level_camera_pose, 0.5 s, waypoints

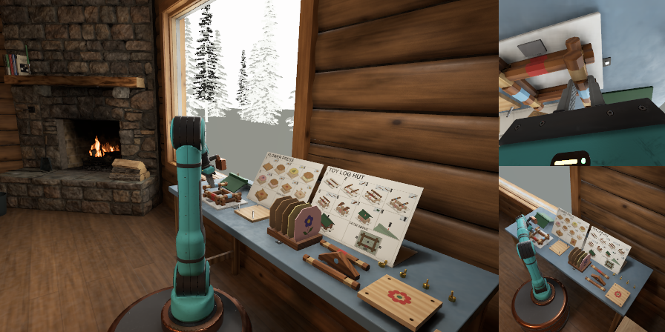R -205 463 1581, 27 94 20, -59 0 81, 23. Base. Camera 540, 1 21 98, 100 -3 0
R449616645527594520441500581023 B500500500

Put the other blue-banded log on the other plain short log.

R449618646527594520441500581000
